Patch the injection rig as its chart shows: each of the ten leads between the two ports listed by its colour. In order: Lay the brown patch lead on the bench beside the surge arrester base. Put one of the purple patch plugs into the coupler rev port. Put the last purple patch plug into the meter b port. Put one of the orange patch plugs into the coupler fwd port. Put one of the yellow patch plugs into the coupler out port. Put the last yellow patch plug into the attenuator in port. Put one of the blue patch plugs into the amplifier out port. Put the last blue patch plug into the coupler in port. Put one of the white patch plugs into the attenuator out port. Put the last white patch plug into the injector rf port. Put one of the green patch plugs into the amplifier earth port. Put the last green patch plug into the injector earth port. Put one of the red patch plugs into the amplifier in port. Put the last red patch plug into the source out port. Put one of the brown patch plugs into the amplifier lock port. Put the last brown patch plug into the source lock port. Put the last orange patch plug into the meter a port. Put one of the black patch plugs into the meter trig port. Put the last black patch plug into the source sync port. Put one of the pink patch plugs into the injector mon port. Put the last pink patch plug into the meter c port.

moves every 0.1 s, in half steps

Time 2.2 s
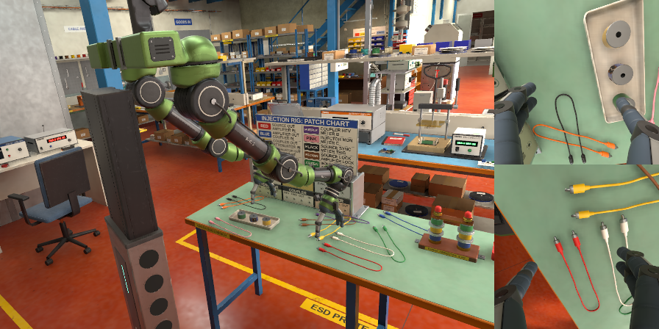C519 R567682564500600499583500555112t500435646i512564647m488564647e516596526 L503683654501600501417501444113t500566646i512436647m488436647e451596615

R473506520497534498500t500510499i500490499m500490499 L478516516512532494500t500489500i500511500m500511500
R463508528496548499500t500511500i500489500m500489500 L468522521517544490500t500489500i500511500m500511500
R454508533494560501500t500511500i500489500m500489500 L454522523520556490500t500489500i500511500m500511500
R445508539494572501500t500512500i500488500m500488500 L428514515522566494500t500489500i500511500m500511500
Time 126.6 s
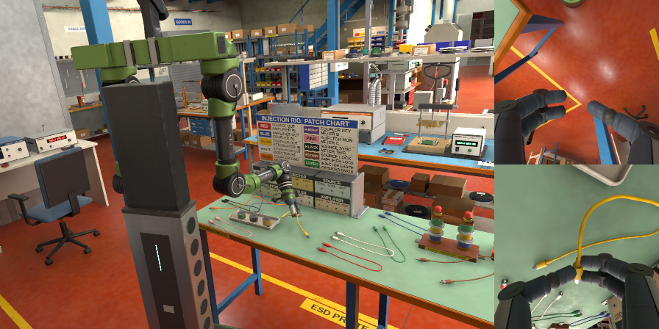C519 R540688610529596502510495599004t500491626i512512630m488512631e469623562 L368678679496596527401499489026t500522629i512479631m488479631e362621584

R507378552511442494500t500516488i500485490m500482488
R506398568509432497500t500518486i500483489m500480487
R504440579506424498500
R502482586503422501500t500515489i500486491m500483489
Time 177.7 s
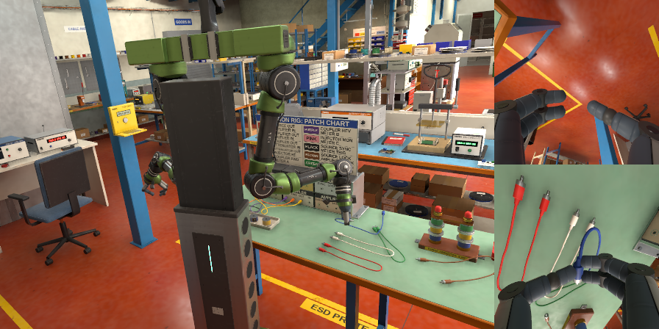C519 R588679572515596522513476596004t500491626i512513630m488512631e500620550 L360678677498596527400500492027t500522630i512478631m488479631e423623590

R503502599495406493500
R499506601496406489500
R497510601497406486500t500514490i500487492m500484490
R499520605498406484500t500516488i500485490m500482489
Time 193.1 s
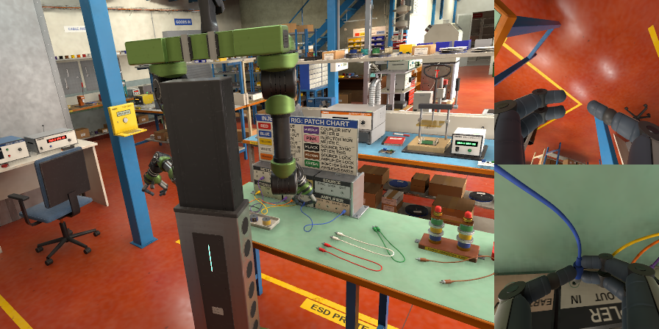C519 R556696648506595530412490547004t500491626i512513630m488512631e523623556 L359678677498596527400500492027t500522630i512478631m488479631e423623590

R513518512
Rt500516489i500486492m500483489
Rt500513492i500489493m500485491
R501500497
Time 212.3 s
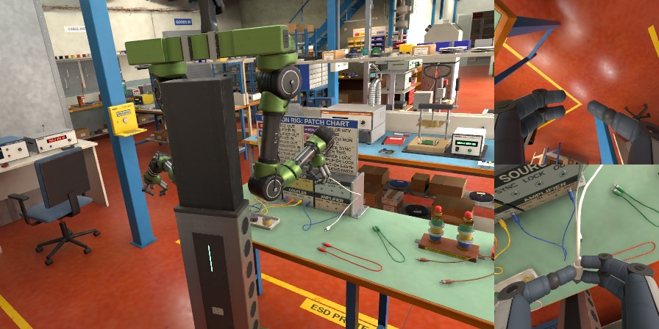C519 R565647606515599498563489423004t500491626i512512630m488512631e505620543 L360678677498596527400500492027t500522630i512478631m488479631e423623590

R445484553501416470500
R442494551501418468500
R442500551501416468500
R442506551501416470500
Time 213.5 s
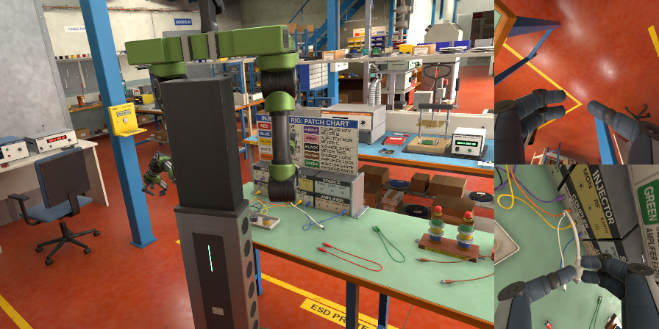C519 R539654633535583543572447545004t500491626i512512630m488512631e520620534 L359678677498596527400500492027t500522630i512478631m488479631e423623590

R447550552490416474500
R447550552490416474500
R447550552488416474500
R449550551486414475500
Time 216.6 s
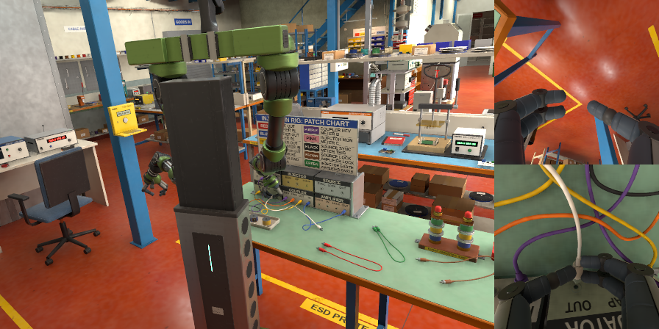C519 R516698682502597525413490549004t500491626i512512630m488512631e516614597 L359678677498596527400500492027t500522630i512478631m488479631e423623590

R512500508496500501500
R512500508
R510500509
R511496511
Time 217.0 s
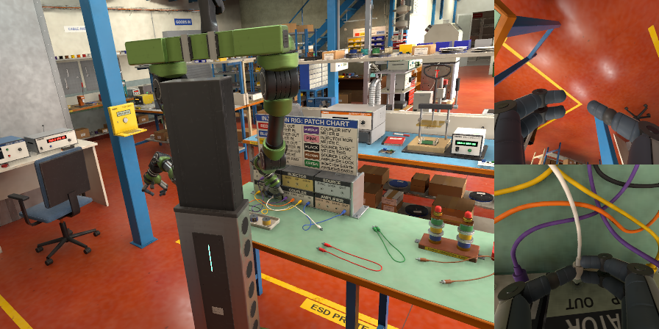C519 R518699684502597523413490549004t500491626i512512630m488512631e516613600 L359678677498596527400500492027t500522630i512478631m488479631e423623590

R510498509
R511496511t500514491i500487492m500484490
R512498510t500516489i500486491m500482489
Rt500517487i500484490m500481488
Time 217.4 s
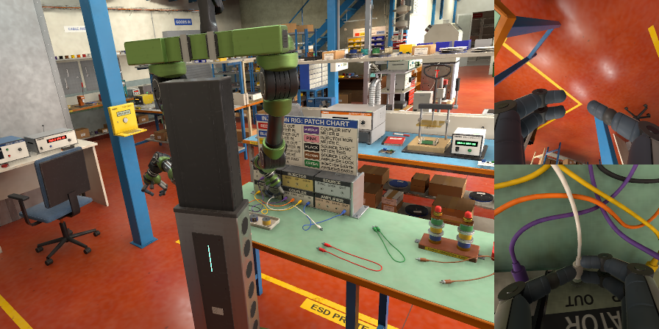C519 R519699685502597523413490549004t500491626i512513630m488512631e516612601 L359678677498596527400500492027t500522630i512478631m488479631e423623590

R510498509t500518486i500483489m500480487
hold
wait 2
R513496512
R517496517
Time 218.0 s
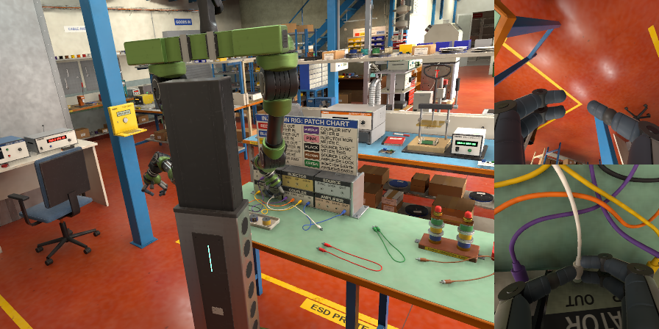C519 R519699685502597523413490549004t500491626i512513630m488512631e516612602 L359678677498596527400500492027t500522630i512478631m488479631e423623590

R522494524
R522496524
R521494522
R518494521
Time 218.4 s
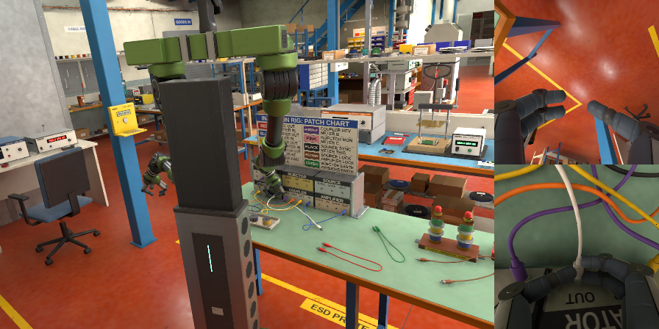C519 R519699686501598522413490548004t500492626i512513630m488512631e516611604 L359678677498596527400501492027t500522630i512478631m488479631e423623590

R514496514
R509496507
R503498501
R500498496
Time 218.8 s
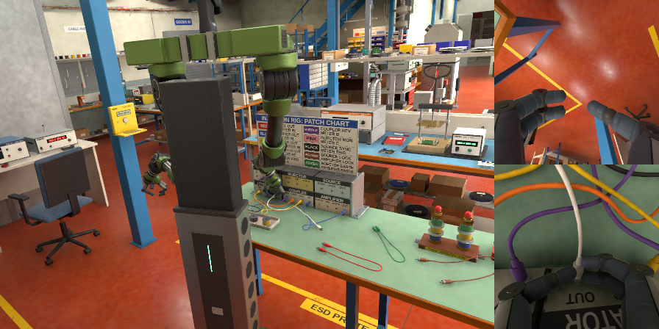C519 R519699686502597523413490549004t500491626i512513630m488512631e516611603 L359678677498596527400500492027t500522630i512478631m488479631e424623590

R500498494
hold
hold
hold
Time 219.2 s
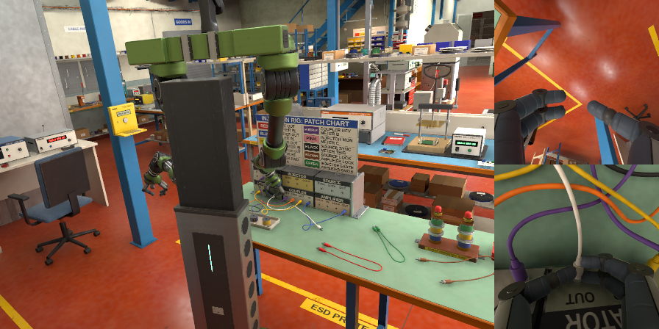C519 R519699686502597523413490549004t500491626i512513630m488512631e516612602 L360678678498596527400500492027t500522630i512478631m488479631e424623590

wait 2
Rt500515488i500485490m500482488
R501498497t500505496i500494495m500492494
Rt500492502i500505499m500505498
Rt500487503i500509500m500509499
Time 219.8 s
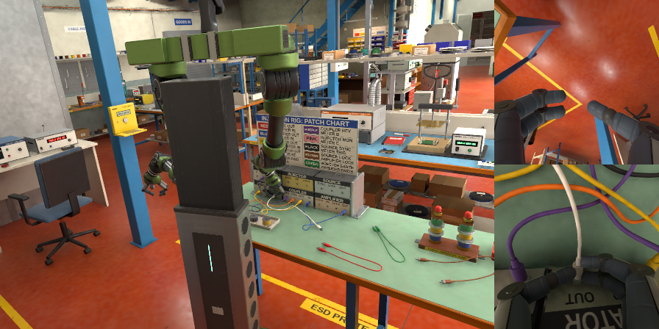C519 R519698686502597523413490549006t500490626i512513630m488512631e516612602 L359678677498596527400500492027t500522630i512478631m488479631e424623590

Rt500485504i500509501m500510500
Rt500490503
Rt500497501i500502500m500503500
hold
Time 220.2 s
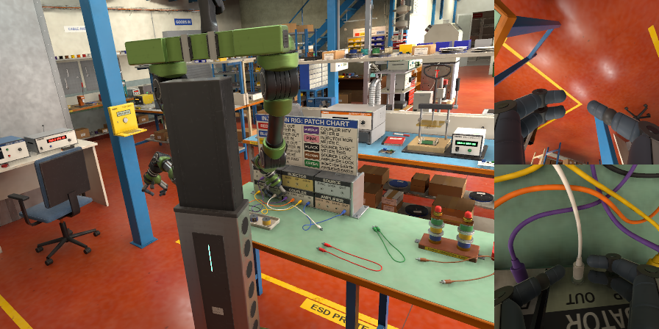C519 R519699686502597523413490549027t500477630i512521630m488522630e516612602 L359678677498596527400500492027t500522630i512478631m488479631e424623590

R501498497
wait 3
R501492497 L505498496502498499500
R500484496 L513500495501492497500
R494470489 L525502493504484494500
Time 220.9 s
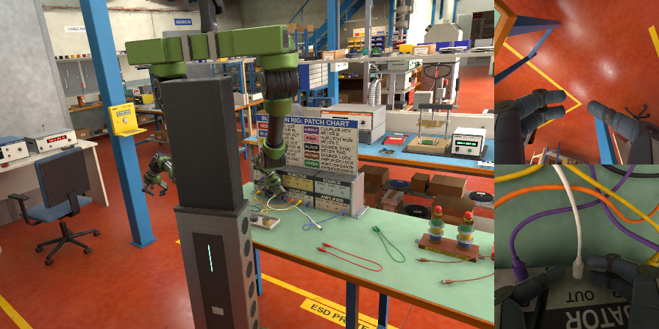C519 R519698686502597523413490549027t500477630i512521630m488521630e516612601 L360678677498596528400501491027t500522630i512478631m488479631e424623589

R485456478 L539506490505474492500
R479446455 L556508485508462486500
R480440424502498499500 L574510481509450484500
R497442394501496497500 L589512475512438481500
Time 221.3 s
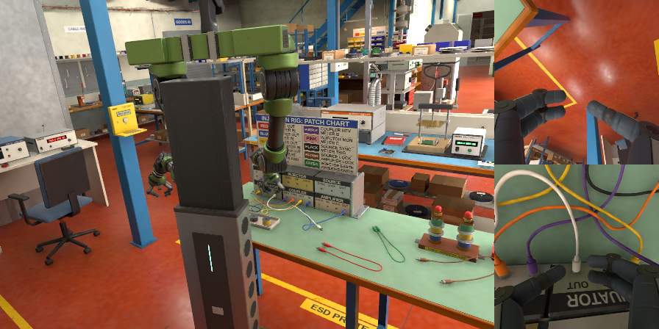C519 R516690680502597523413490549027t500477630i512521630m488521630e516616593 L368679676499595531404508473027t500522630i512478631m488479631e425622586

R520450371501494497500 L602516470512430481500
R543462358500492496500 L611518471513424478500
R557474351502490495500 L615518472513422478500
R568480351502490493500 L615516472513422478500
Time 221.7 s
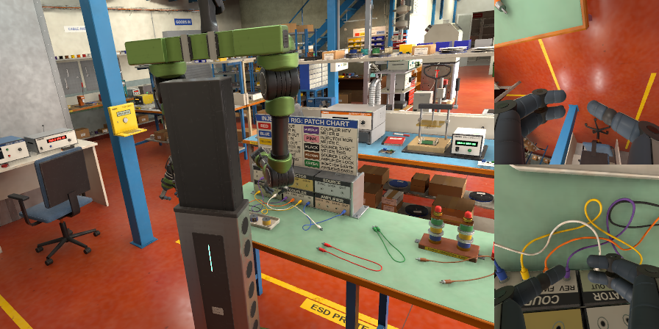C519 R521683659503597524411491545027t500477630i512521630m488521630e521622569 L385682672495593537424521438027t500522630i512478631m488479631e425621579

R573484351502490493500 L617518471513422478500
R573486353501490491500 L617516471511422479500
R574488355501492491500 L617516471511420477500
R571488358501492491500 L617512471509420478500
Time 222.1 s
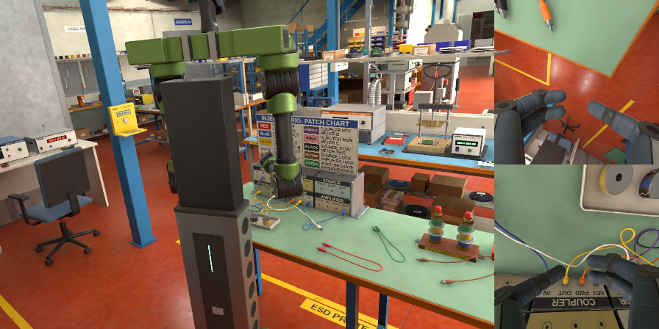C519 R533681635505597525408494540027t500477630i512521630m488521630e525622543 L404685667488591540461533414027t500522630i512478631m488479631e421620574

R567488366501492491500 L620510472507420478500
R558488380499492492500 L620508472505420479500
R548490401500494494500 L621506474502420478500
R537492422500496494500 L621504476499418479500
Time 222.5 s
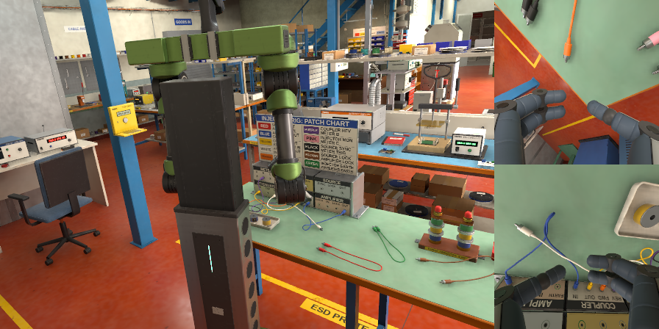C519 R543679615508596526407498536027t500477630i512521630m488521630e524616522 L423686663480591536506538408027t500522630i512478631m488479631e415620575

R526494443 L622500478494418479500
R515496465 L624496477490418480500
L624494477490420480500
L625492479489420481500
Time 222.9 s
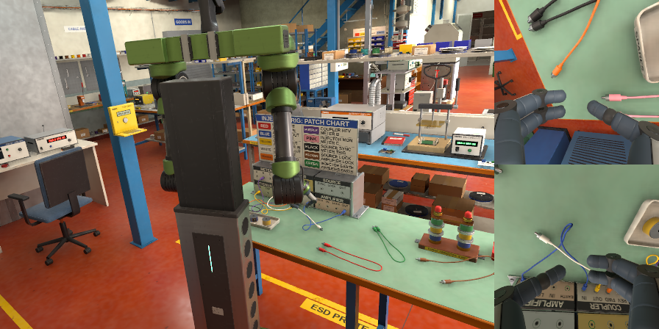C519 R547678608509596526406500535027t500477630i512521630m488521630e522612514 L442686659475594523550533420027t500522630i512478631m488479631e413621581

R502500499 L625492479487420481500
L625490481486418480500
L625490481484418480500
L626490483484418480500
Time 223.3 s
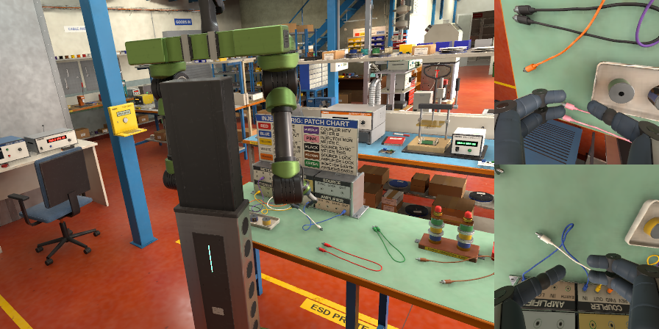C519 R547678608509596526406500535027t500477630i512521630m488521630e522612514 L462685655477597505583522448027t500522630i512478631m488479631e415622588

L627490485484420480500
L627492487484420480500
L631494492484420480500
L628496495484422480500
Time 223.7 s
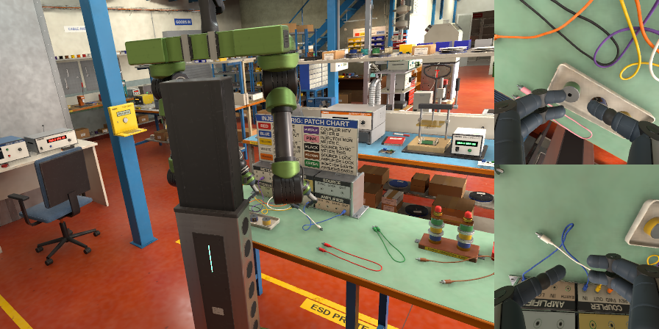C519 R547678608509596526406500535027t500477630i512521630m488521630e522612514 L482684652487598488599511488027t500522630i512478631m488479631e418623593

L623498499484424480500
L610500502485432482500
L593500504487442483500
L572500503491456486500
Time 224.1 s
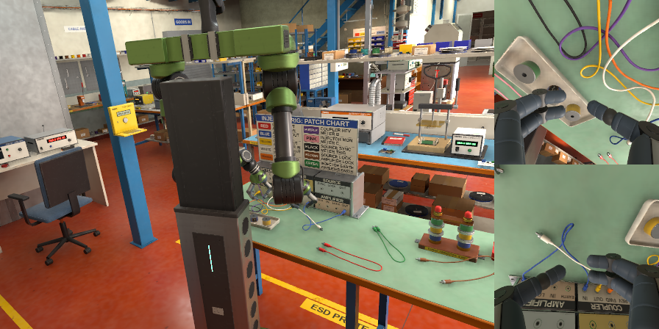C519 R547678608509596526406500535027t500477630i512521630m488521630e522612514 L501684651503597477596503526027t500522630i512478631m488479631e422623598

L552500502494468489500
L532500501497480493500
hold
hold
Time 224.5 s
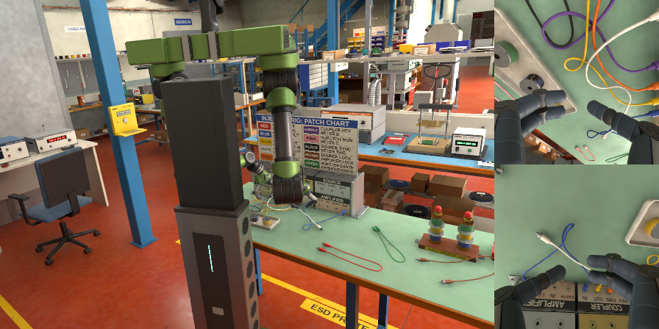C519 R547678608509596526406500535027t500477630i512521630m488521630e522612514 L508684651511596475592500540027t500522630i512478631m488479631e423623599

hold
L499498498
hold
hold
hold
R497500499
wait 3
B498497500
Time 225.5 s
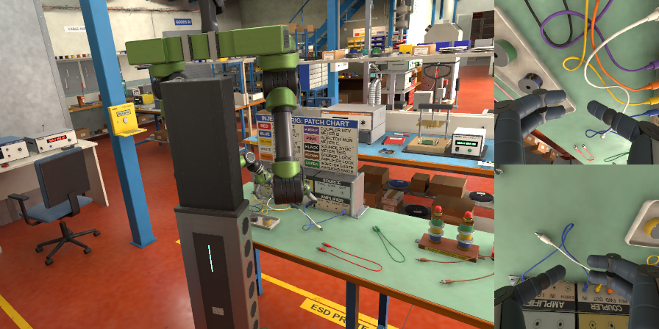C519 R547678608509596526406500535027t500477630i512521630m488521630e522612514 L508684651511596475592499540027t500522630i512478631m488479631e423623599

B493489501
B485476502
B478464503
B471454503
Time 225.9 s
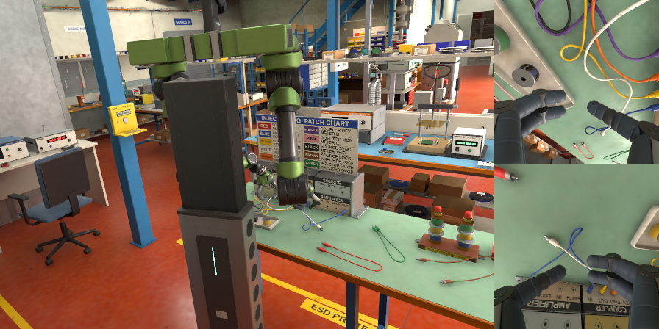C519 R552678602510596525406500535027t500477630i512521630m488521630e528612506 L513684645512596475591499541027t500522630i512478631m488479631e429623591

B467449503
B466446503
B467447504
B470452504
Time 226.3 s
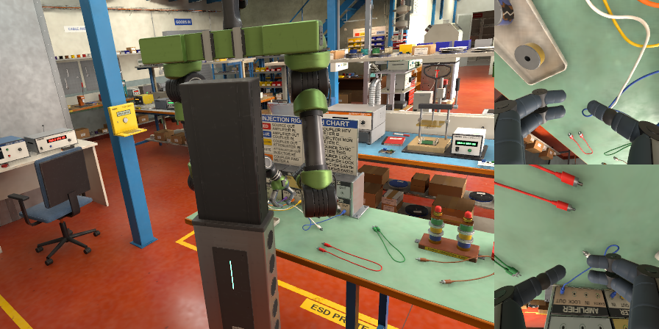C519 R568678580509596526406499534027t500477630i512521630m488521630e544612487 L529684623512596476591499542027t500522630i512478631m488479631e445623570

B475460503
B481470502
B489482501
hold
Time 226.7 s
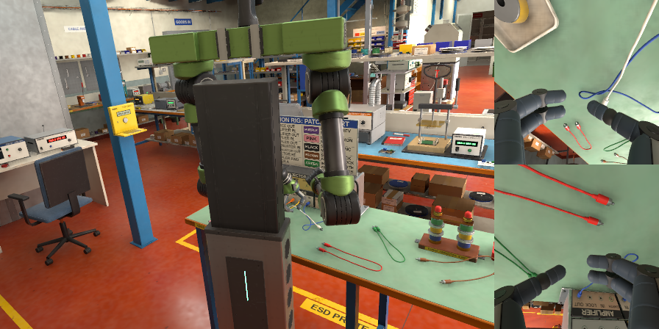C519 R578678568509596527406499533027t500477630i512521630m488521630e555612475 L539684611512596476591500542027t500522630i512478631m488479631e454623558

hold
hold
R497500503
hold
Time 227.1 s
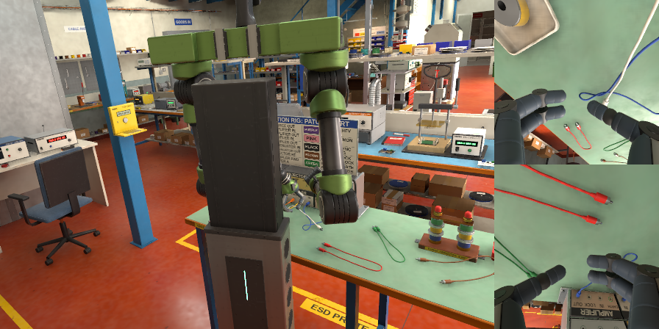C519 R577678570509596526406500533027t500477630i512521630m488521630e554612475 L537684613512596475591499542027t500522630i512478631m488479631e454623558

hold
hold
hold
hold
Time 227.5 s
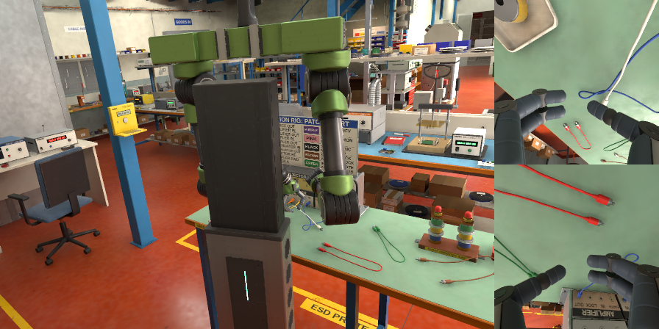C519 R578678569509596526406500533027t500477630i512521630m488521630e554612475 L538684612512596476591500542027t500522630i512478631m488479631e454623558

hold
L506500498
L517500494
L536500487
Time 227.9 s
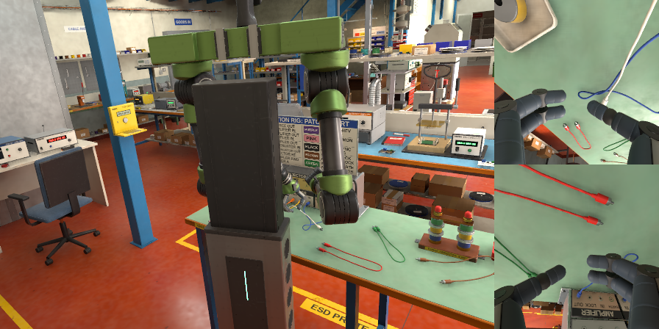C519 R577678569509596526406500533027t500477630i512521630m488521630e554612475 L539684612512596475591499542027t500522630i512478631m488479631e455623558

L554502483500502500500
L578506479
L595510473
L605516472
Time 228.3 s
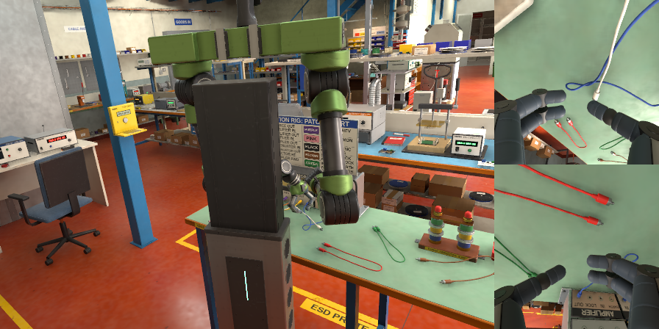C519 R577678569509596526406500533027t500477630i512521630m488521630e554612475 L550685609511596475591500541027t500522630i512478631m488479631e460622562

L602526471
L578538475
L551548482
L522546490
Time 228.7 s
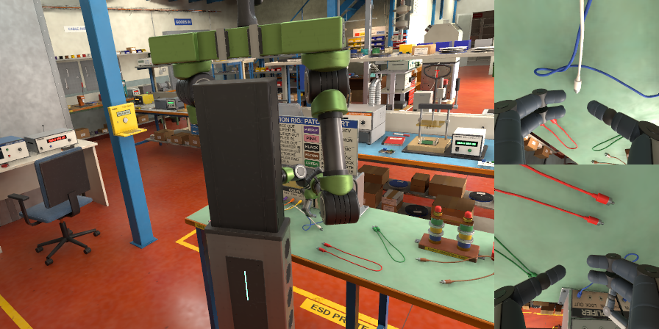C519 R578678569509596526406500533027t500477630i512521630m488521630e554612475 L564691605511596475591500541027t500522630i512478631m488479631e470620567

L505536496
L497520499
hold
L497502499
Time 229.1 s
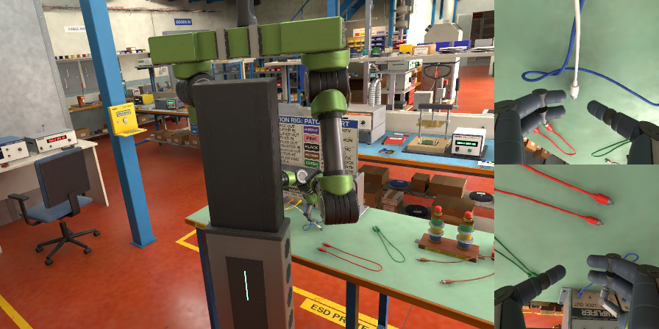C519 R578678569509596526406500533027t500477630i512521630m488521630e554612475 L565696605512596475591500541027t500522630i512478631m488479631e472620567

hold
hold
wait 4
L497510497498500501500
L495524493
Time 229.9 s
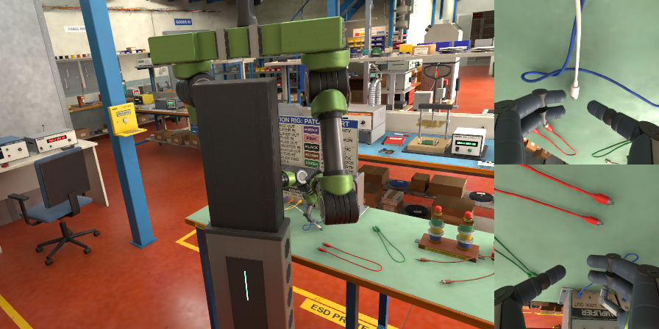C519 R578678569509596526406500533027t500477630i512521630m488521630e554612475 L565697604511596475591500541027t500522630i512478631m488479631e472620567

L495538491
L495546491
L497542492
L497532497
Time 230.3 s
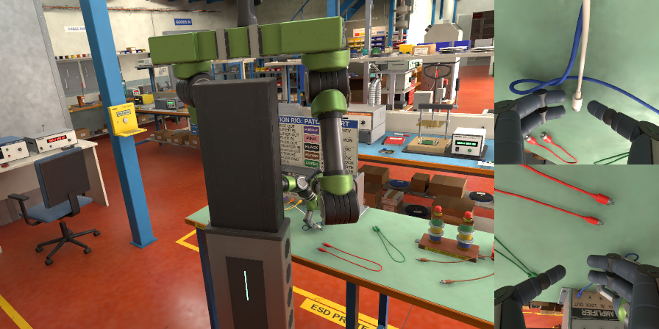C519 R578678569509596526406500533027t500477630i512521630m488521630e554612475 L565704603511596474591500541027t500522630i512478631m488479631e473619568

L499518498
hold
L497502499
Li500501500
L497502499
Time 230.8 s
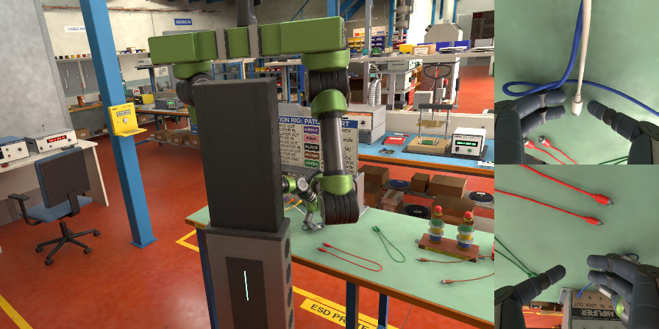C519 R577678569509596526406500533027t500477630i512521630m488521630e554612475 L565705603511596474591500541026t500522630i512479630m488479631e474619569

hold
Lt500495500i500504501m500505500
L497502499i500504501
L497504499t500495500i500504501m500505500
Lt500495500i500504501m500505500
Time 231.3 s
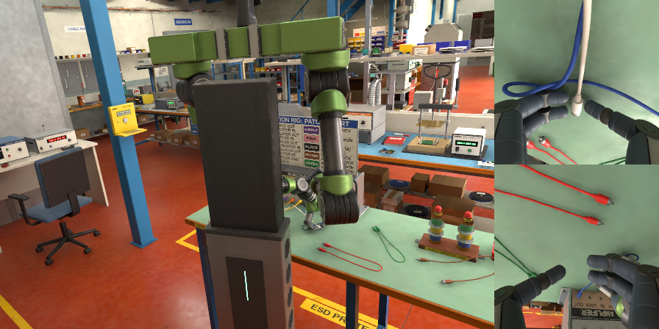C519 R577678569509596526406500533027t500477630i512521630m488521630e554612475 L565705603511596474591500542018t500518630i512482630m488483631e474619569

Lt500495500i500504501m500505500
Lt500495500i500504501m500505500
Lt500495500i500504501m500505500
Lt500500499i500504501m500501500
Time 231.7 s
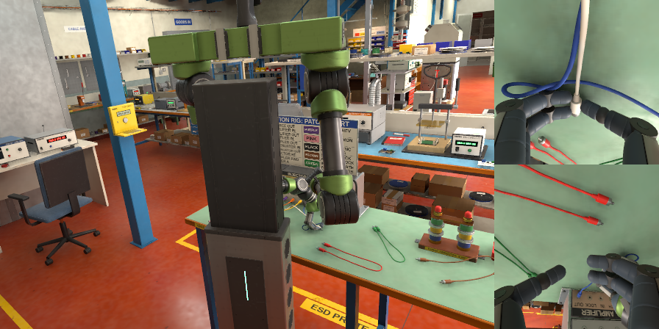C519 R577678569509596526406500533027t500477630i512521630m488521630e554612475 L565705603511596475591500542009t500513630i512486630m488487631e474619569

Lt500495498i500502500m500504498
Lt500486491i500509496m500511494
Lt500479483i500515491m500517489
Lt500478482i500516491m500519488
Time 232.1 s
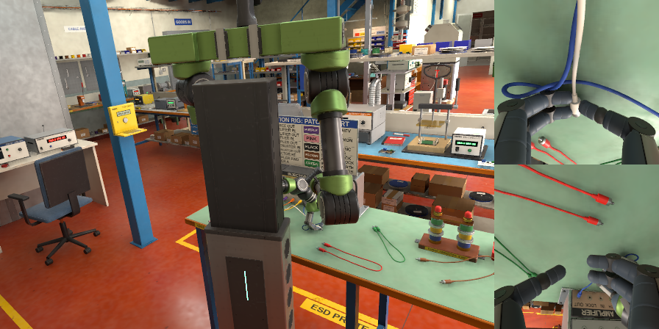C519 R577678569509596526406500533027t500477630i512521630m488521630e554612475 L565705603511596475591500542005t500510627i512487629m488488631e474619569

Li500517491
Lt500482487
hold
hold
L497490499
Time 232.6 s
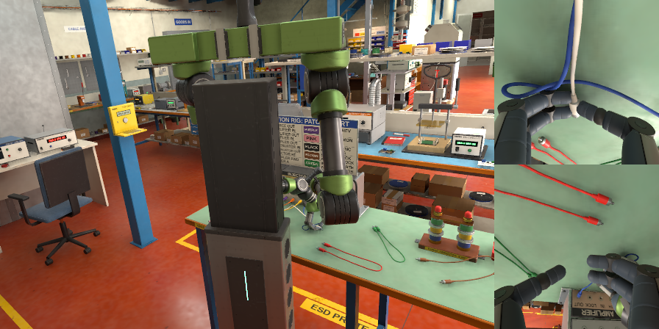C519 R577678569509596526406500533027t500477630i512521630m488521630e554612475 L565705603511596475591500542004t500509626i512487629m488488631e474619569

L497476499
L498452501t500483487i500516491m500518488
L496430501503506501500t500486491i500513493m500515491
L493406505510522505500t500487492i500512494m500514491
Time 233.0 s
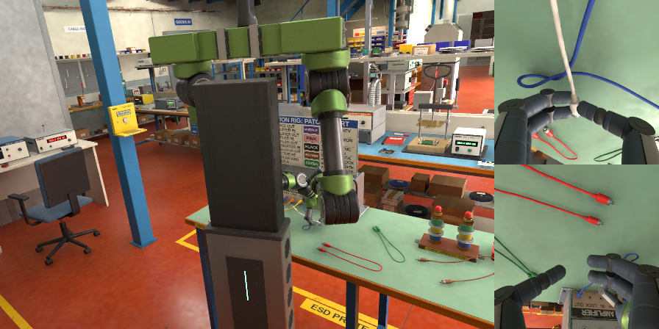C519 R578678569509596526406500533027t500477630i512521630m488521630e554612475 L565698603511596475592500540004t500509626i512487630m488488631e472620567

L491392510516540509500
L486390513523558511500t500486491i500513493m500515491
L483398519526568514500t500484489i500515492m500517490
L480414522529574515500t500482487i500516490m500518488
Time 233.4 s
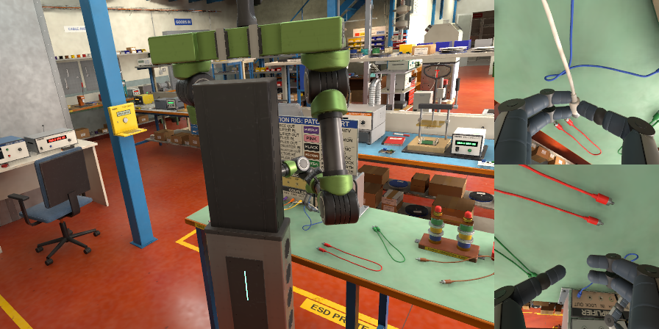C519 R578678569509596526406500533027t500477630i512521630m488521630e554612475 L562681606498599486599503510004t500509626i512487630m488488631e471620567

L479426524529578515500t500482485i500517489m500519487
L479438524526578514500t500482486
L479444524526580514500t500484489i500515491m500517489
L477452525526578514500t500487492i500512493m500514491
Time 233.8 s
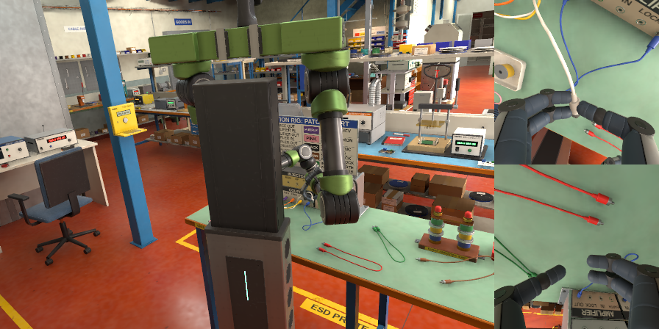C519 R578678569509596526406500533027t500477630i512521630m488521630e554612475 L559671611488599505594513468004t500509626i512487630m488488631e474619569

L477460525526580514500
L476466528526580514500
L476474528524580515500
L476480528524580515500
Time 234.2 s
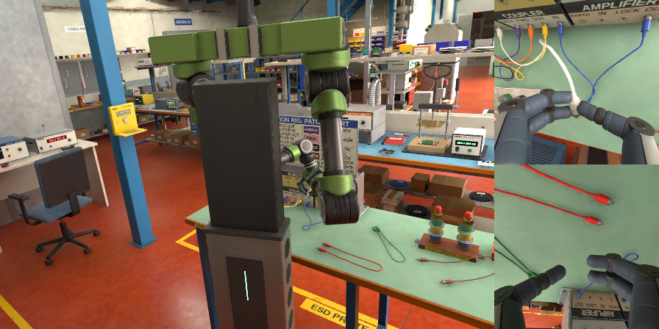C519 R578678569509596526406500533027t500477630i512521630m488521630e554612475 L555665616488596525569527433004t500509626i512487630m488488631e476618570

L475488526524578515500
L473494526524580515500
L473496526524580515500
L474498528522580514500
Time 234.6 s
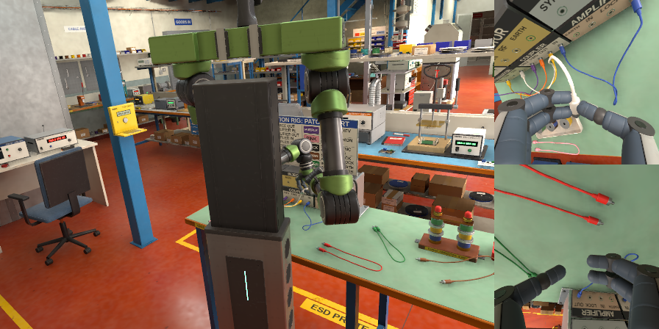C519 R578678569509596526406500533027t500477630i512521630m488521630e554612475 L551664621496590542531541415004t500509626i512487630m488488631e475619569

L474500528522580514500
L472502529522580516500
L472502529522580516500
L473502531520580516500
